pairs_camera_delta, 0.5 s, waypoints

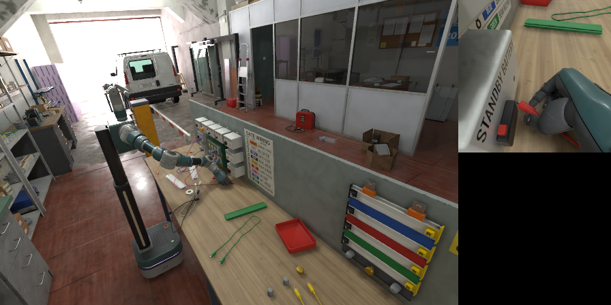R 11 212 1600, 64 59 49, 28 42 -86, 4, tips 15 34 125, 16 61 127, 6 44 74, -10 40 66, -21 39 60. Base. Camera 1763, -11 -89 -44

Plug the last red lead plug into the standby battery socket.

position x=+0 y=+2 z=+2 rotation rx=+0.2 ry=-0.2 rz=+0.1 grip=-4 thumb thumb_x=+1 thumb_y=+12 thumb_z=-4 index index_x=+2 index_y=-12 index_z=-5 middle middle_x=+0 middle_y=+0 middle_z=-5 ring ring_x=+0 ring_y=+0 ring_z=-5 little little_x=+1 little_y=+0 little_z=-3 | base forward=+0 left=+0 turn_left=+0.0
